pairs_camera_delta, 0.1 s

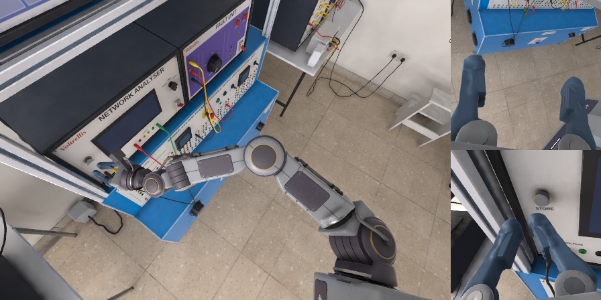R -341 55 553, -96 -16 21, 24 -87 43, 7. L -83 361 138, -23 -36 91, 87 -49 3, 72. Base. Camera 726, 7 -43 -90

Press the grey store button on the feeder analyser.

R: position x=+50 y=+19 z=-24 rotation rx=-1.3 ry=+4.1 rz=-2.4 grip=+36 | L: position x=+0 y=+0 z=+0 rotation rx=+0.0 ry=+0.0 rz=+0.0 | base forward=+0 left=+0 turn_left=+0.0
